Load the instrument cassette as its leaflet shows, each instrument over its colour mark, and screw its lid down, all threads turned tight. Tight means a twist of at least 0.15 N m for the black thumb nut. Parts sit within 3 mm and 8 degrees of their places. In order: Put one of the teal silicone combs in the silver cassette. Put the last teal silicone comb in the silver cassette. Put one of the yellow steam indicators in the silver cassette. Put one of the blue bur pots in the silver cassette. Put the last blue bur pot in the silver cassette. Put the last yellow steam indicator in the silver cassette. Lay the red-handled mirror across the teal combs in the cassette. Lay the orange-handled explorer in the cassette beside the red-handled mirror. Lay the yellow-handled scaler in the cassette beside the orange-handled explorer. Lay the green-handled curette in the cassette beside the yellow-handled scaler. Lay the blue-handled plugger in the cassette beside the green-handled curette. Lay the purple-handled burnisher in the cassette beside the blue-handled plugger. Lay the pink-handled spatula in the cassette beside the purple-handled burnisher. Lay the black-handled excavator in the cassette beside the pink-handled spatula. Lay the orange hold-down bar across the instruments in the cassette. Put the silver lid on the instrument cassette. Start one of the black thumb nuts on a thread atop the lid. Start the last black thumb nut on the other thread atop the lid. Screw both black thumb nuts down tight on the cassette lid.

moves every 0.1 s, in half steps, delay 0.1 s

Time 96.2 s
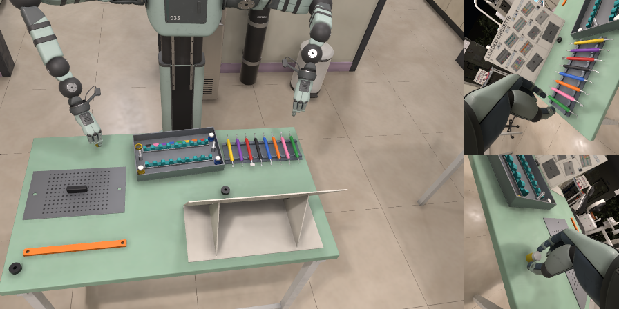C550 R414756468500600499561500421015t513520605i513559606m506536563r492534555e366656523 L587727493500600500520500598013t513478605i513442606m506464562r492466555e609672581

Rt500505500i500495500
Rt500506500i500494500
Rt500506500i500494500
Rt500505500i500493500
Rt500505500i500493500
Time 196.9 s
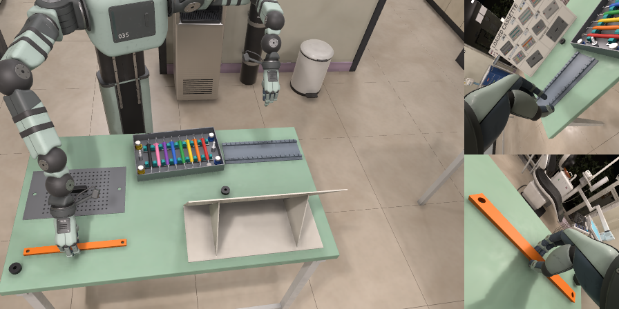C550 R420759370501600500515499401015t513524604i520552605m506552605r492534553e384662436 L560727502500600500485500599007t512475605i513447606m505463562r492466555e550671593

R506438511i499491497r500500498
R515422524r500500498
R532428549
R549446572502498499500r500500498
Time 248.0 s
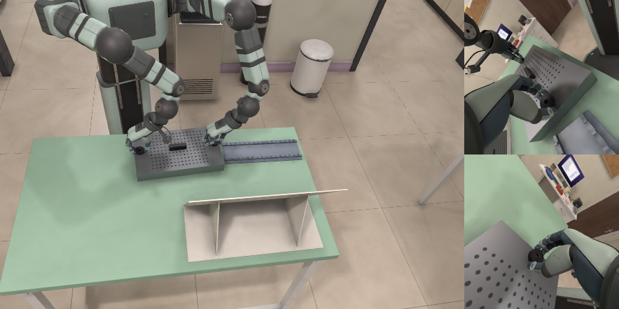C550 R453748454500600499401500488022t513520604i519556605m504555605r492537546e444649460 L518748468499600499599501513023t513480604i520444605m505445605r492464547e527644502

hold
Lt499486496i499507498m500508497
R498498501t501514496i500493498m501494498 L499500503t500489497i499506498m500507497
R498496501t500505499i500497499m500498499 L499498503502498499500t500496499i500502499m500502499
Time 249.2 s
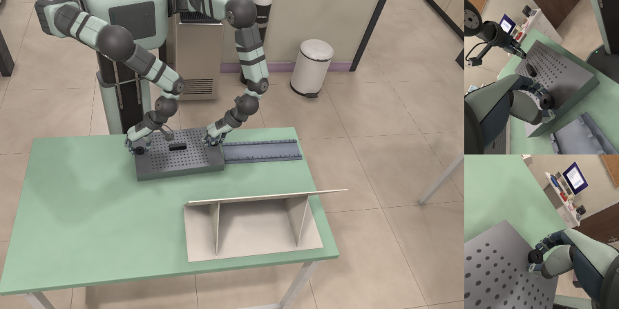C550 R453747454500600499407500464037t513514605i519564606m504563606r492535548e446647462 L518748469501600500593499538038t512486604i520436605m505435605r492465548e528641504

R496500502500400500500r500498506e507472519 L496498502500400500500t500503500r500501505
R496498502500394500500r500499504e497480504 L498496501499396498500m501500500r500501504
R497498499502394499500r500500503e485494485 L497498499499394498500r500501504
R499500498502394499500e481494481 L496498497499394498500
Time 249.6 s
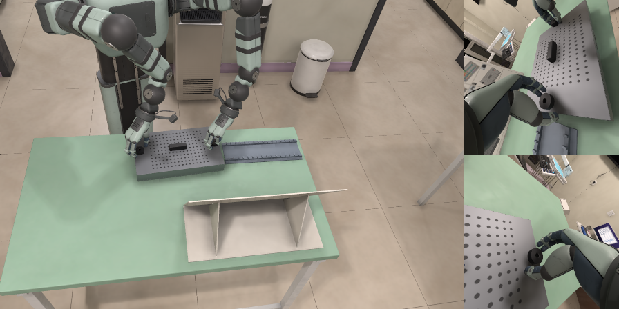C550 R453747454499600500449499414044t512511605i520568606m505567606r492534554e446643465 L518748469501600500550499587045t512489604i520432605m505432605r492466553e530636508

R499500498499396498500e474496471 L499498498499396498500m500501500
R498498501499406498500e460502458 L500498500499408498500r500500501
R499500503499418498500 L498498501499420498500
R499502503501428497500e445482459 L497498499499428498500
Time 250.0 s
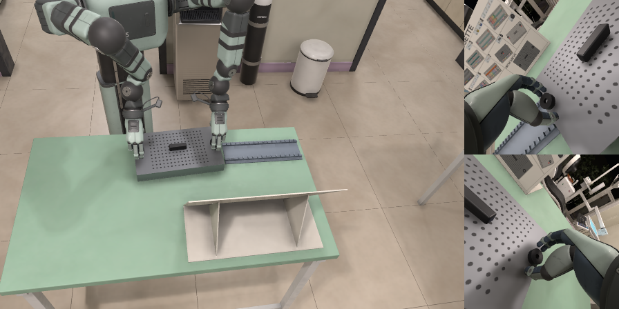C550 R454748454499600500526500404044t512510605i520568606m505567606r492534555e438642456 L518748469500600501473499596045t512489604i520432605m505432605r492466555e521631503

R498498501502436499500e443468469 L497498499499436498500
R498496501500442500500e444462475 L499498498500442500500
R501498502499444498500e442466476 L500498500499444498500
R502498504499444498500e435478471 L501500502499444498500
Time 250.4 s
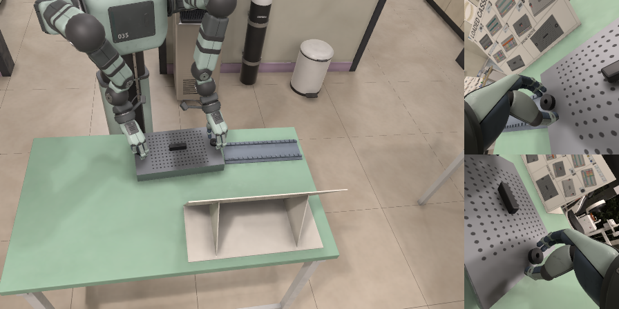C550 R453748454499600500566500424044t512510605i520568606m505567606r492534555e427635451 L518748468500600500434500575044t512489604i520432605m505432605r492466556e509633496

R501496502500444500500 L498500501499444498500
R501498502502444499500 L498498501500444500500
R503498501502444499500 L499498503500444500500
R503498501502436499500 L501500502500436500500
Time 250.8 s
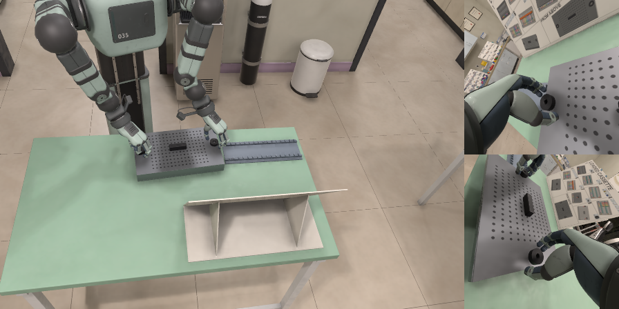C550 R453748454499600499588500452044t512510605i520568606m505567606r492534555e416634446 L518748468500600500412500547044t512489604i520432605m505432605r492466556e503635493

R504500503502416499500 L501500502500418500500e486528487
R502500504499398498500 L502500504500402500500
R501500502499392498500 L500500504499394498500
R501500502500392500500 L500500504499394498500
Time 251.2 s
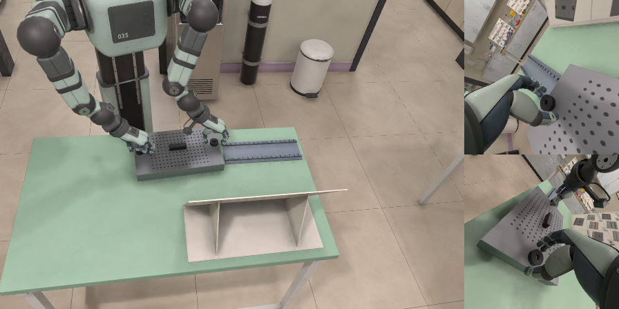C550 R454748454500600499599500514044t512510605i520568606m505567606r492534555e407635443 L518748469501600500401500485044t512489604i520432605m505432605r492466556e500640491

R499500503500392500500 L500500504500394500500
R500498504500400500500 L500500504500404500500
R500498504501424502500 L500500504500426500500e499534494
R498498505501452502500 L500498504500454500500
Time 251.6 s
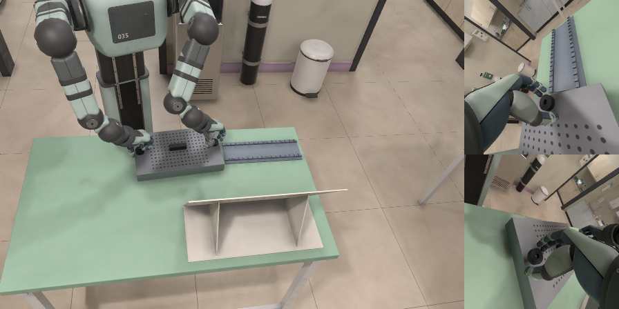C550 R454748454501600499563500578044t512510605i520568606m505567606r492534555e415636445 L517748469501600500437501422044t512489604i520432605m505432605r492466556e501650489

R498500505500478500500 L498498505500480500500
R497500504 L498498505500494500500
hold
hold
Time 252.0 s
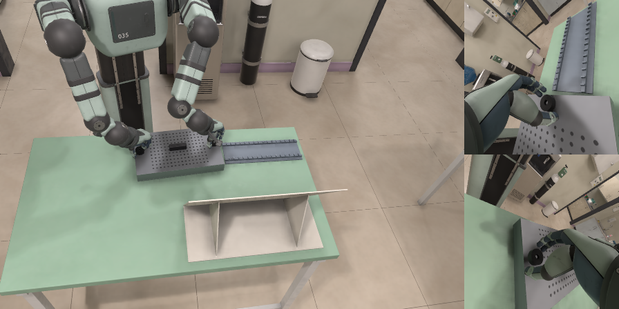C550 R454748454500600500551500586044t512510605i520568606m505567606r492534555e420637446 L517748469501600500449501414044t512489604i520432605m505432605r492466556e501652488

Rt500503500i500497500m500497500 Lt500497500i500503500m500502500
Rt500505500i500495500m500494500 Lt500495500i500505500m500505500
Rt500505500i500495500
Rt500505500i500494500m500494500 Lt500495500i500505500m500504500
Rt500505500i500494500m500494500 Lt500496500i500505500m500504500
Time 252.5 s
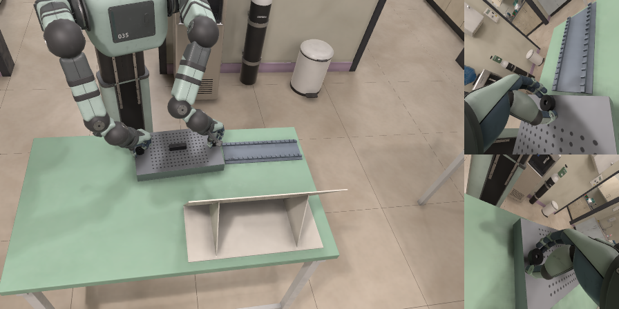C550 R454748454500600500551500586036t513514605i520564606m505563606r492534555e420637446 L518748469501600500449501414037t512486604i520436605m505436605r492466556e501652488

Rt500504500i500494500m500494500 Lt500496500i500505500m500504500
Rt500505500i500494500m500494500 Lt500496500i500505500m500504500
Rt500505500i500494500 Lt500496500i500505500m500504500
Rt500503499i500498499m500497499 Lt500501500i500505500m500504500
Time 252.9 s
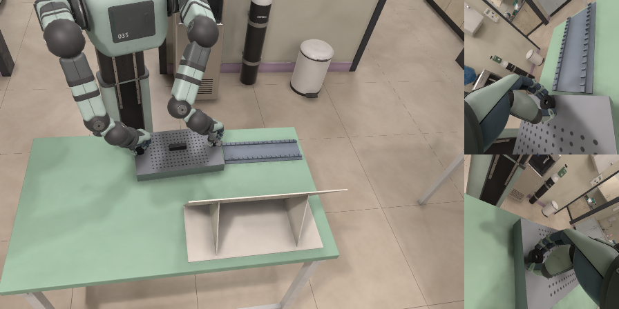C550 R454748454500600500551500586026t513519605i520557606m505556606r492534555e419637446 L517748469501600500449501414027t512482605i520443605m505441605r492466556e501652488

Rt501510497i499495498m500495497r500500499 Li499500500m500504500
Rt501517495i498492497m500492496r500500497 Lm500504500
Rt502519495i498491498m500490496 Lt501495500i499502500m500501500
Rt502519495i499491498 Lt501488498i500506499m500503499r500500498
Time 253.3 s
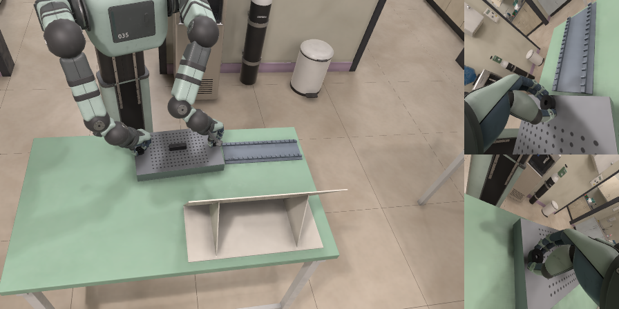C550 R454748454500600500551500586023t512520604i520556605m505556605r492534553e420637446 L518748469501600500449501414027t512483605i520443605m505445605r492466556e501652488

Rr500500498 Lt501486497i500507498m500504498
R499498503500512500500r500500498 L499500503499512503500i499507498m500505498r500500497
R500498504500540500500r500500498 L497500504499540503500t501487497i499507498m500506498
R500498504500570500500 L497498504499570503500r500500498
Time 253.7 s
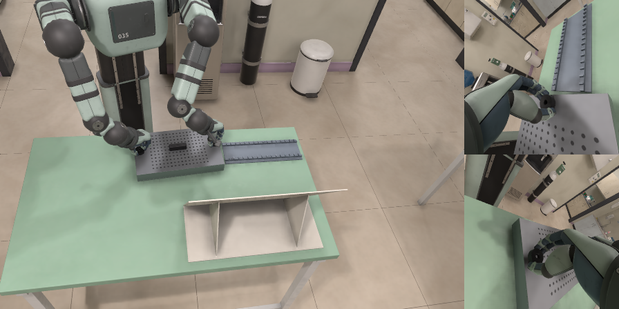C550 R454748454500600500557500582023t512520604i520556605m506556605r492534551e419637446 L518748469500600500443500418023t513480604i520445605m505445605r492466553e501651488

R500498504500592500500i498491497r500500498 L499498503499592503500r500500498
R499498503500604500500 L499500503498602501500t500486497i498508498m499506498r500500498
R500498504500610500500 L499500503498608501500t500484496i498509497m499507497r500500498e498464510
R500498504500608500500t504519495r500501498 L499500503498608501500t501482495i498510497m499508497r500500498e515472512
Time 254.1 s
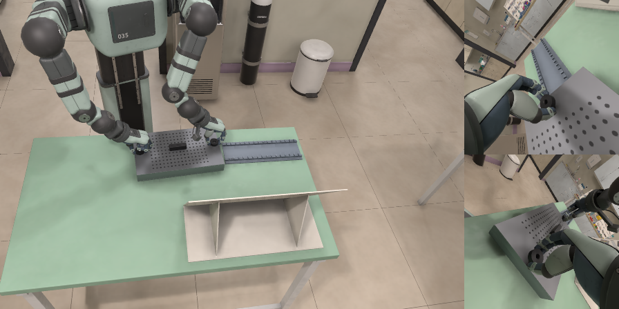C550 R454748454500600500596500528023t512520604i520555605m506555605r492534549e409635443 L518748469499600500404499472023t513480604i520444605m505445605r492466551e499643490

R499498503500604500500 L499500503498604501500t500483495i499511497r500500498
R500498504499596503500e529502508 L499498503498594501500r500499498
R498498505499578503500e531506508 L499498503498576501500
R498498505500560500500r499501499e531510507 L499500503498560501500
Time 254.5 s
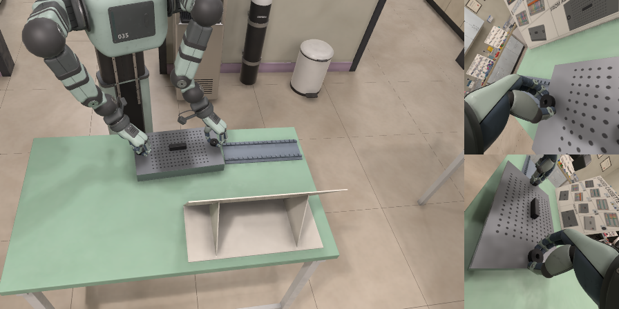C550 R454748454499600500590501456023t512520604i520556605m506555605r492535547e409636443 L518748468499600500410499543022t513479604i520445605m504445605r492466548e502636493

R498498505500552500500e544510511 L499498503499552498500
R498498505500552500500 L499498503499550498500t499489497i498508498m501505498r500499499
R498498505500552500500 L499500503498550501500
R501498506498552501500e590516543 L499500503499552503500
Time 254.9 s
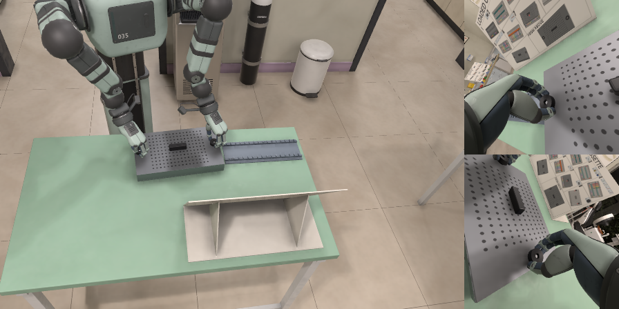C550 R453748454500600500566500425023t513521604i520556605m506556606r491536546e419637446 L518748468500600500433500575023t512480604i520445605m505444605r492465547e509633496

R501498506498554501500e572528535 L500500504500552500500t501487497m500506498
R500498504498556501500 L497500504500552500500t501485496i499509497
R499498503498562501500 L497500504500560500500t501483495i499510497m500508497
R500498504498570501500 L499500503500570500500t501482495
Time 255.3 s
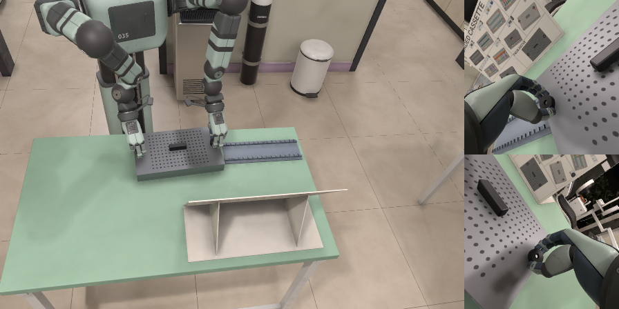C550 R453748454500600500532500405023t513521604i520556605m506556606r491536546e435641454 L518748468499600500467500594023t512480604i520445605m505445605r492464547e520632502

R502498504498578501500 L499498503498578501500
R501498502500590500500e522520516 L499500503498590501500
R499498503500604500500e520514517 L498500501500602500500
R499498503500610500500 L498500501500608500500
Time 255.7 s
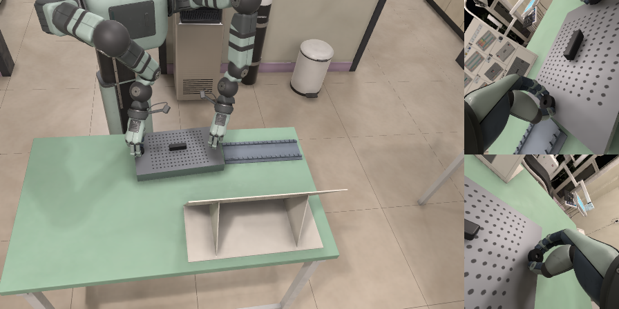C550 R453748454501600500472500404023t513521604i520556605m506556606r491536546e443645460 L518748468499600500527501596022t512480604i521445605m506445605r492464547e530634508

R499498503501610502500e514510513 L499500503498610501500
R499498503501610502500 L499500503498612501500
R499498503500608500500e504516500 L499500503499608498500
R499498503500588500500 L501500502499586498500
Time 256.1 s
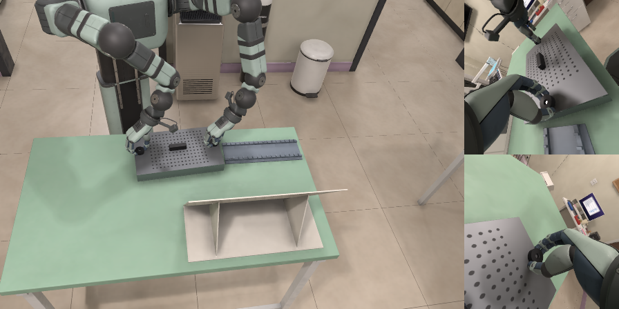C550 R453748454500600499407500463023t513521604i520556605m506556606r491536546e445648461 L518748469499600499592501539022t512480604i521445605m506444605r492464547e529641504

R499498503500560500500 L501500502502560499500
R499498503500532500500 L501500502502534499500
R499498503500512500500
Lt501484495i498511496
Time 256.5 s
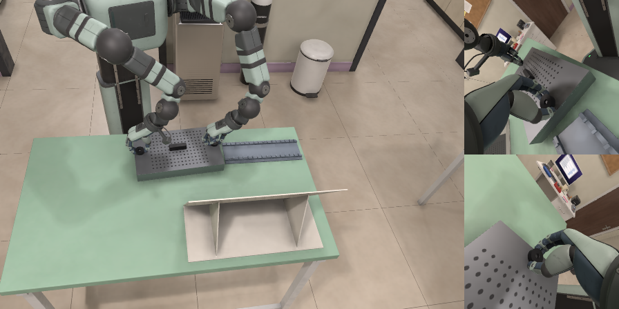C550 R453748454500600499400500490023t513521604i520556605m506556606r491536546e444650460 L518748469499600499599502511022t513479604i521445605m506444605r492464547e527645502

Rt501518495m499490496
Rt501514496i499492498m499492497 Lt501487497i498509497m500507498
R498498501t500505499i500497499m500497499 L498498501503498496500t500495499i499503499m500503499
R498496501500498500500t500499500i500501500m501500500 L498498501501496493500t500501500i500500501m500499500
R497496499500496500500m501501500 Li500499500
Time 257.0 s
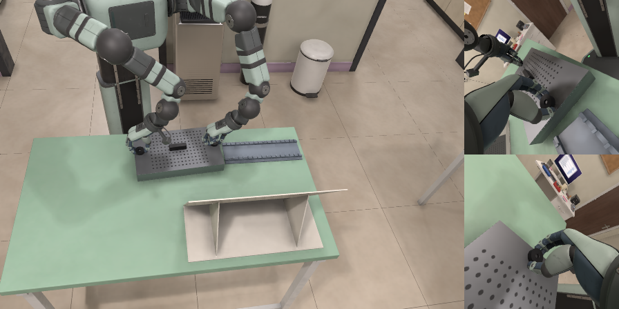C550 R453748454500600499400500490023t513520604i520557605m505556606r491536546e444650460 L518748469499600500599501511023t513480604i520444605m506444605r492464547e527645502

Ri500501500m500501500 L498498501501496497500t500501500m500499500
R498498501500496500500t500499500i500501500m500501500 L498500501502496499500i500499500
R498500501500492500500t500498500i500503500m500503500 L498500501500492500500t500503500i500498500m500498500
R498500501500468500500t500494500i500506500m500508499r500499502 L498498501500468500500t500506500i500492500m500493500r500501502
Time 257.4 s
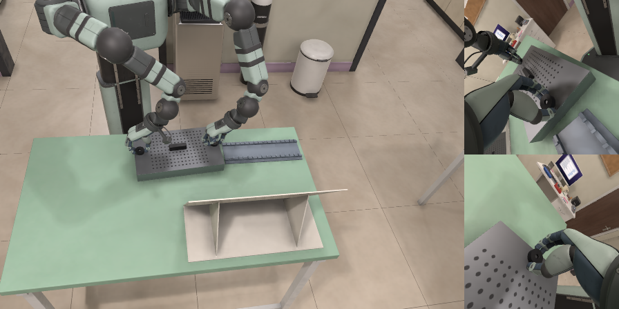C550 R453747454500600500401500487027t513518605i520559605m506558606r491536546e444649460 L518748468502600500599499514027t513481604i521442606m506442605r492464547e526643501

R496498502499440498500t500492500i500509500m500511499r501498505 L498498501500440500500t500509500i499488499m500490500r500501504
R496498502499416498500t500494500i500507500m499508500r501498506 L496498502500416500500t500506500i499491499r500502505
R496498502500402500500r501499505e507472519 L496498502499402498500t500503500i499496500m500496500r500501505
R496498502500394500500i500501500r500500504e499480507 L496496502497394499500r500501504
